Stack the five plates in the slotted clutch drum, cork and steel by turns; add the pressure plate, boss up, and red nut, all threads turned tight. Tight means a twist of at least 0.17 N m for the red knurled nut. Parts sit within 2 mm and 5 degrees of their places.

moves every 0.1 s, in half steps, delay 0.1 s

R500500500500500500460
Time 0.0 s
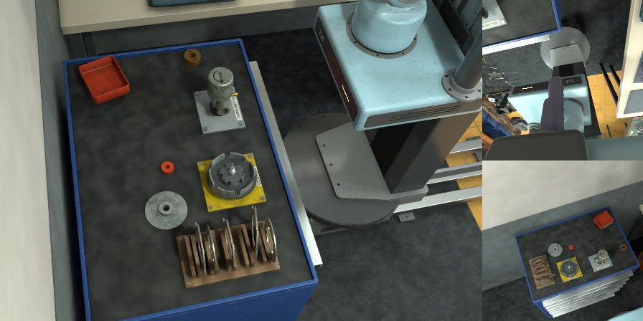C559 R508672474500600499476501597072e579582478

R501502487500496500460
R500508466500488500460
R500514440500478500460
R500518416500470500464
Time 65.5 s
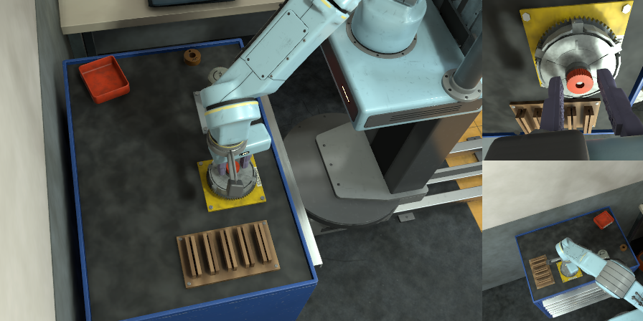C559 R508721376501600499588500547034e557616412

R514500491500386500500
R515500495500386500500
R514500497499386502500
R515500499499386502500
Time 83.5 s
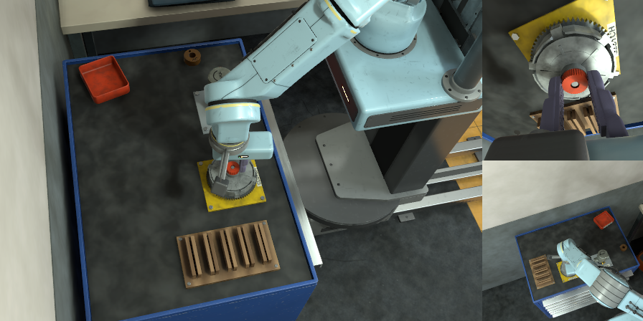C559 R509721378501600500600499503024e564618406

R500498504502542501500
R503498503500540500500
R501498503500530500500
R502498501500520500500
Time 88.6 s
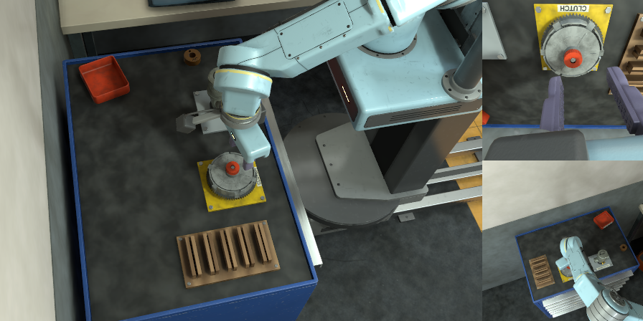C559 R513705382501600500545500411043e582616403

R521464502
R514476501
hold
hold
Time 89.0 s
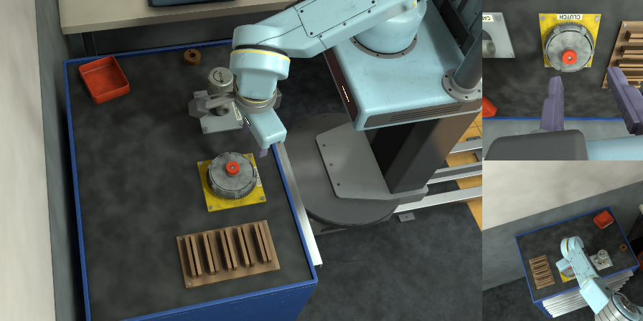C559 R518696383501600500545500411043e587611407

hold
R500500500
hold
hold
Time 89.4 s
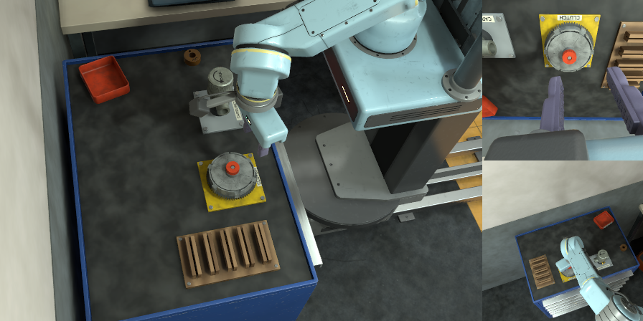C559 R518696383501600500545500410043e587611407

hold
hold
hold
hold
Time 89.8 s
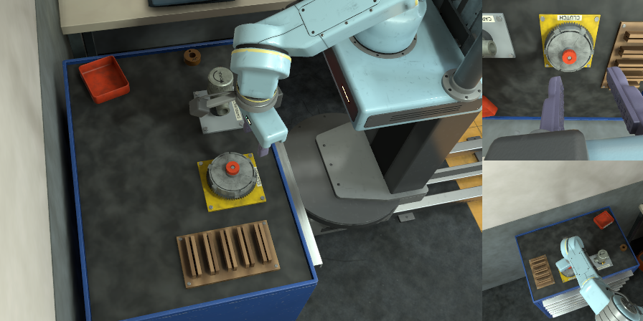C559 R518696383501600500545500410043e587611407

done
